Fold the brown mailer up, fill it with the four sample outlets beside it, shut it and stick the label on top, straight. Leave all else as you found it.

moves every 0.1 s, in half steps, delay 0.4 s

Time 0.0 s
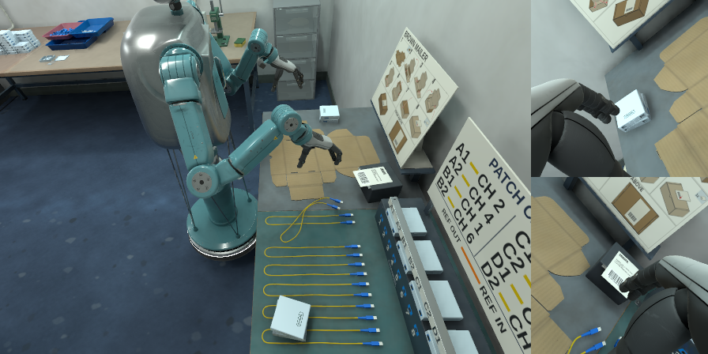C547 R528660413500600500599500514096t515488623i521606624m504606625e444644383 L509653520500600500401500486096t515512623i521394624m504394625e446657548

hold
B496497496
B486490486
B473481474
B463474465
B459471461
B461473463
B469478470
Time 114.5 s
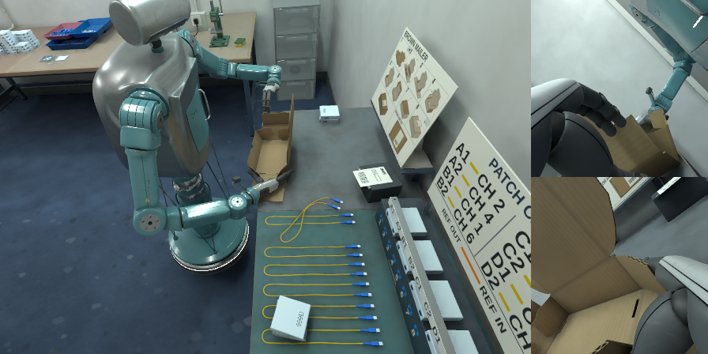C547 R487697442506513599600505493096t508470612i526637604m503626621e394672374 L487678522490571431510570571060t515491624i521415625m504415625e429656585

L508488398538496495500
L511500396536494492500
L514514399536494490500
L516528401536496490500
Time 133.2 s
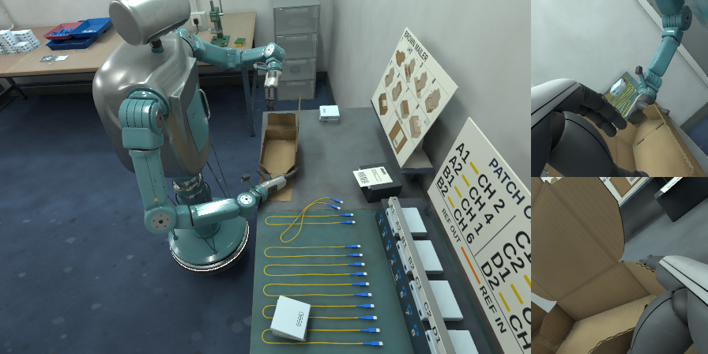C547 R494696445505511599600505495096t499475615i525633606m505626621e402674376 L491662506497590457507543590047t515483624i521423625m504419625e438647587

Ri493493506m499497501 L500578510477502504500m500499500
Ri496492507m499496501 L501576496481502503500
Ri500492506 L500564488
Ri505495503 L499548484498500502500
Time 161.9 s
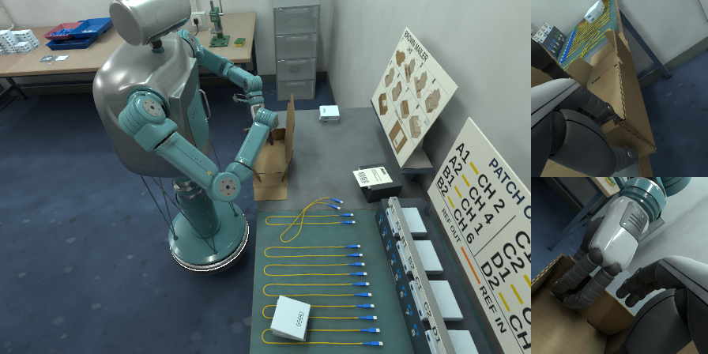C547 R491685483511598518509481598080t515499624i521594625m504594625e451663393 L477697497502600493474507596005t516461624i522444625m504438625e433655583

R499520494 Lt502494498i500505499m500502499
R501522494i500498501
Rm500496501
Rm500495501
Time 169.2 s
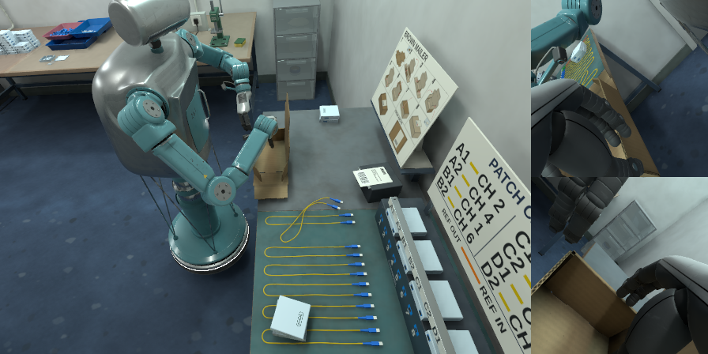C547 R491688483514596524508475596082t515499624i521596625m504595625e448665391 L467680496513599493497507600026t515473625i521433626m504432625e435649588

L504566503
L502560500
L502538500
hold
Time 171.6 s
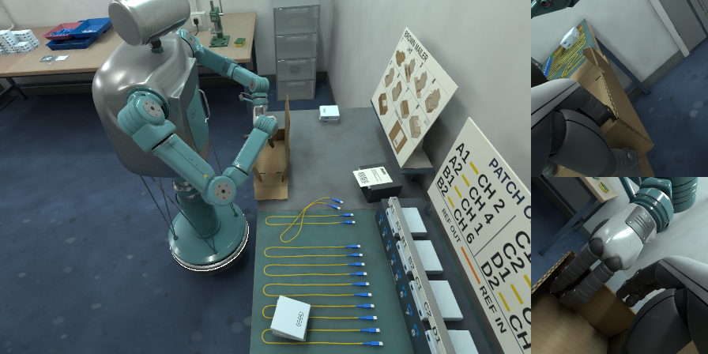C547 R491687484514596524508474596080t515499624i521594626m504594625e448665391 L477698495501600493497507600003t515463624i520445626m503444625e438655581

L504502501
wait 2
L504504501
hold
Ri500498500
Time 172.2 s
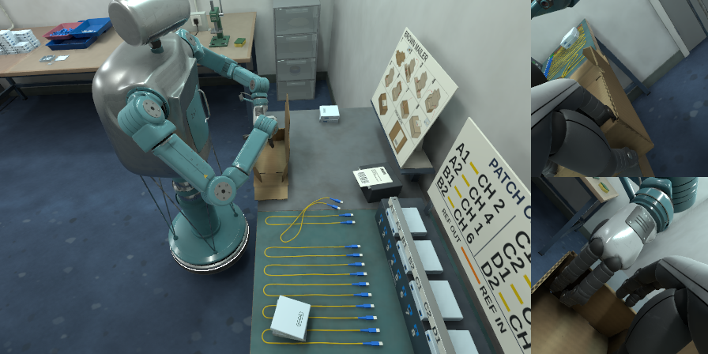C547 R491687484514596524508475596080t515499624i521594625m504594625e448665391 L477698495501600493497507600003t515463624i520445626m503444625e438655581

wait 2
Lt503473488i499519491
R499538492 Lt502477491i499517493m501507497
L502506500t502479492i499515494m501506497
R499538492 L502506500t501481493i498513494
R499538492 Lt502483494i500513495m501505497
Lt501484494i499512495
Lt501485495m501505498
L502508500
Lt501486495i499511496m500504498
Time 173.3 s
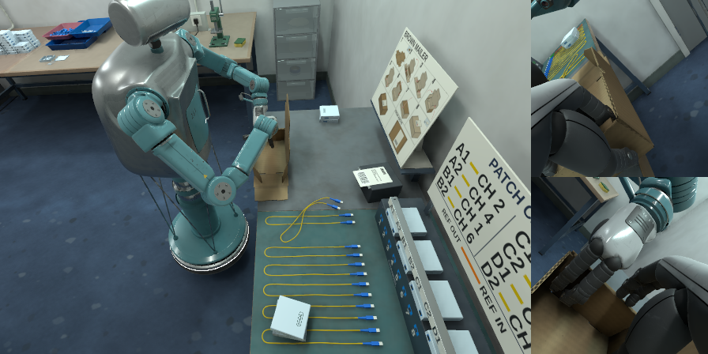C547 R491687483514596524508475596080t515499624i521594625m504595625e448665391 L477698495501600493497507600004t515463624i521445626m504444625e438655581

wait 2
Lt500493498i500506498m500502499
L502506500t500500501i501500500m501500500
Lt500501500i500499500m500499500
Ri500497501 Lt500501500i500498500m500498500
L502504502t500501499i499498499m500498500
Lt500502499i500497499m500497500
Lt500507499i500491499m500493500
Lt501506500i500492500
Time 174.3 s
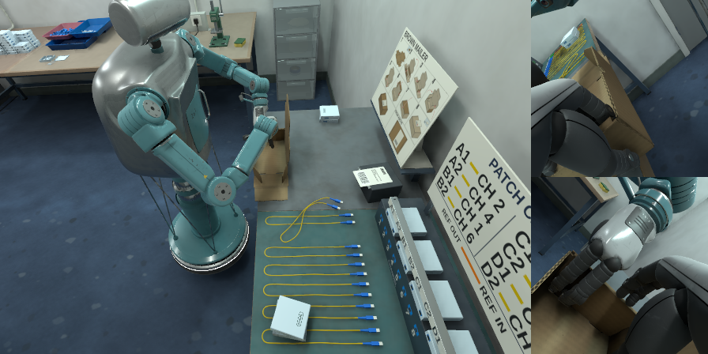C547 R491688483514596524508475596081t515499624i521595625m504595625e448665390 L477698495501600493497507600007t515466625i521444626m505442625e438655581

hold
Li500498500
Ri499496500
hold
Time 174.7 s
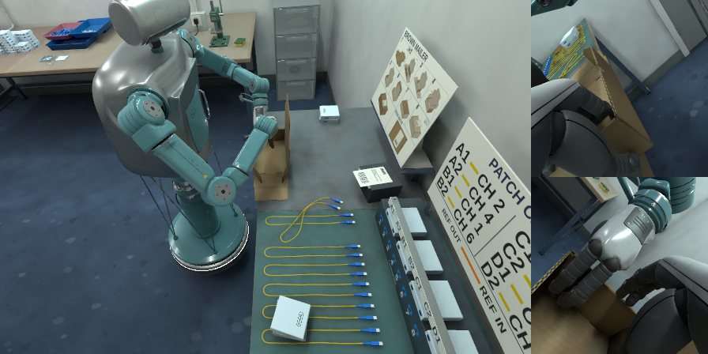C547 R491688483513596524508475596081t515499624i521595626m504595625e448665390 L477698495501600493497507600016t514469624i521438625m504437625e438655581

L502500500
Rm501489503 L502498500
hold
Ri500497501
hold
Ri501497501m501488502
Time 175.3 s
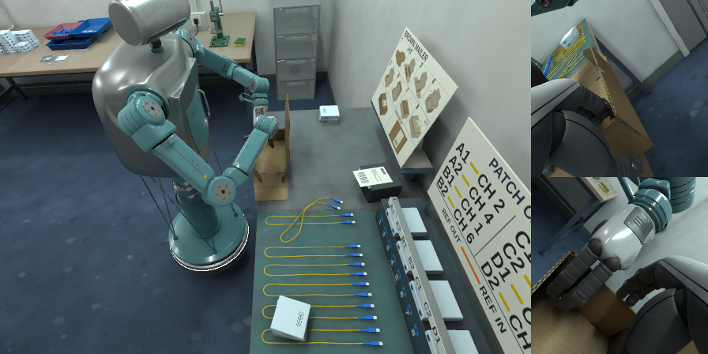C547 R491688483513596524508475596081t515499624i521594625m504595625e448665390 L477698495501600493497507600023t515472624i521434625m504435625e438655581

hold
hold
R499540494m501487501
R499542492
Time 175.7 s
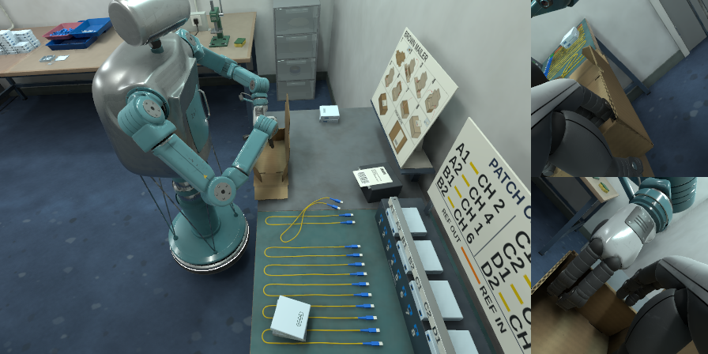C547 R491687483514596524508474596081t515499624i521595626m504596626e448665390 L477698495501600493497507600023t515472624i521434625m504435625e438655581

R499544492
hold
R497544491m500487501
Ri501497500
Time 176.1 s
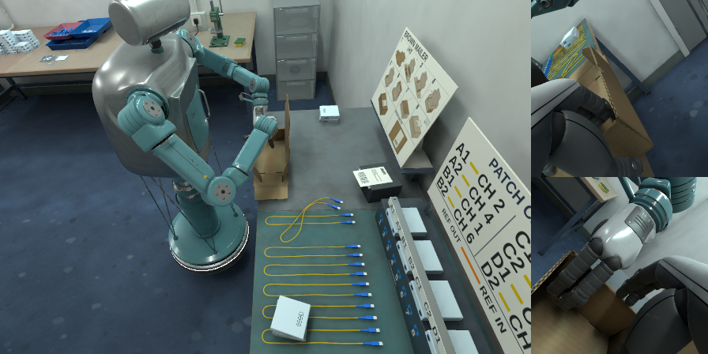C547 R491687483514596525508474596081t515499624i521594626m504595625e448665390 L477698495501600493497507600023t515472624i521434625m504435625e438655581

R499544492
Rm501487502
hold
hold
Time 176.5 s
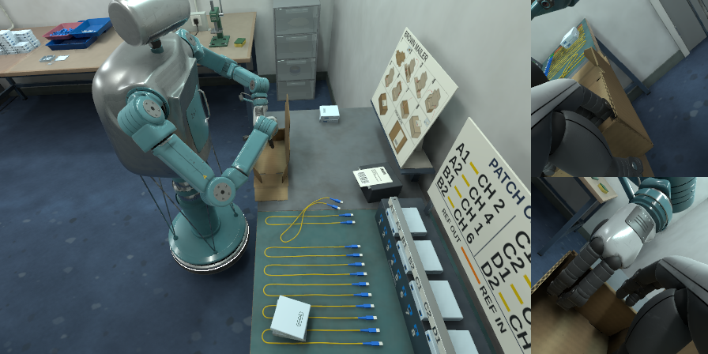C547 R491688483514596525508474596081t515499624i521594626m504595625e447665390 L477698495501600493497507600023t515472624i521434625m504435625e438655581

R499538494
R499532496
R499528496
R498522498i500498500
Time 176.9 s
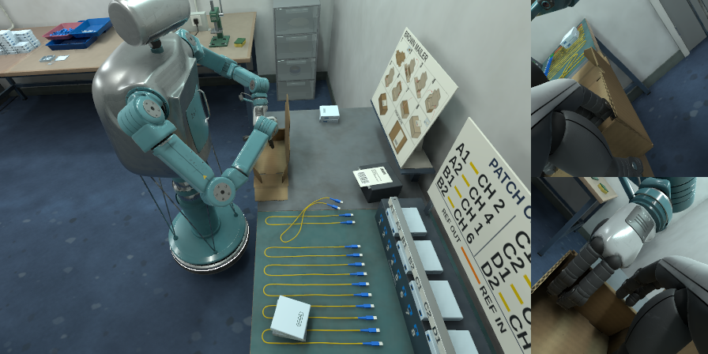C547 R491688483514596525508474596080t515499624i521594625m504595625e447665390 L477698495501600493497507600023t515472624i521434625m504435625e438655581

R498518498
R498516498i500499500
R498516498
Ri500501500m500490501
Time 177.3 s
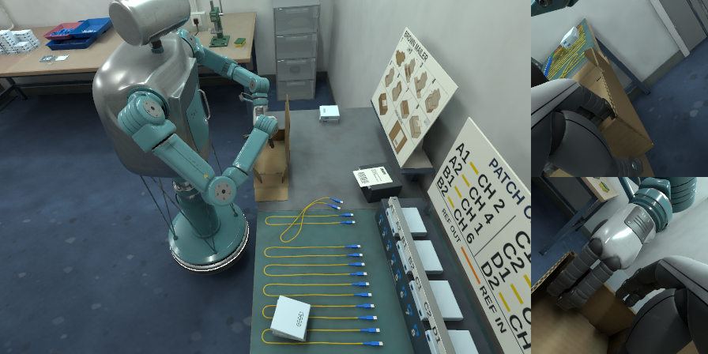C547 R491687483513596524508475597079t515499624i521593625m504594625e448664390 L477698495501600493497507600023t515472624i521434625m504435625e438655581

Ri500502500m500491501
hold
Rm501492500 Lt500497500i500501500m500502500
Lt500495500i500504500m500504500
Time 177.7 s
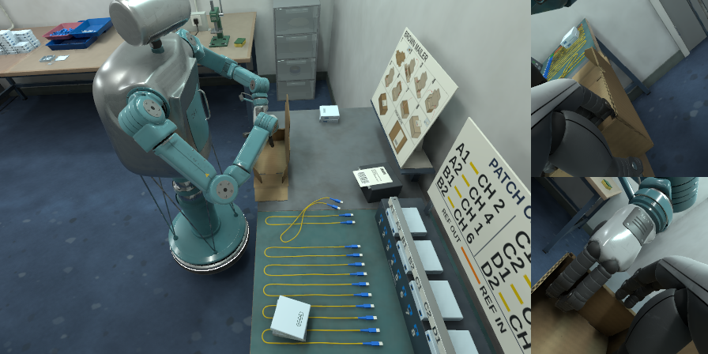C547 R491687483512597521509478597078t515499624i521592625m504592626e449664391 L477698495501600493497507600023t515472624i521434625m504435625e438655581

Rm501493500
Lt500496500i500504500m500504500
Rm501494500 Lt500496500i500504500m500504500
Li500504500m500504500
Rm501494500 Lt500496500i500504500m500504500
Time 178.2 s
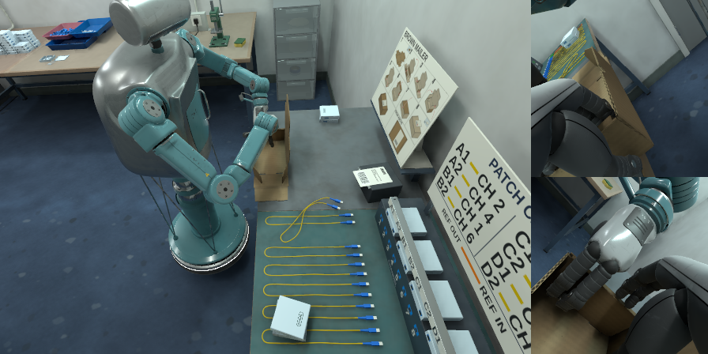C547 R491687483512597521509478597079t515499624i521594625m504592626e449664391 L477698495501600493497507600017t515469624i521436625m504437625e438655581

Rm501495501 Lt500496500i500504500m500504500
Lt499500500i500504500m500499500
Lt500499500i500501500m500501500
Rm501495501 Lt501488496i499506497m500504498
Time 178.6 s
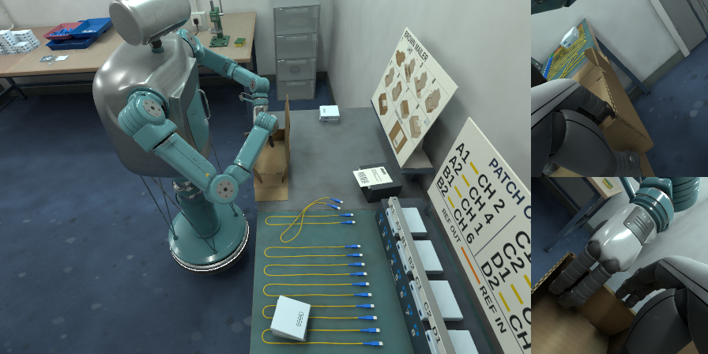C547 R491687483512597521509478597079t515499624i521594625m504593625e449664392 L477698495501600493497507600008t516465624i521441625m504441625e438655581

Ri499500500 L502502500t502477491i499513494m500508496
Lt503471486i499518492m500510495
Rm501496501 Lt503472487
hold
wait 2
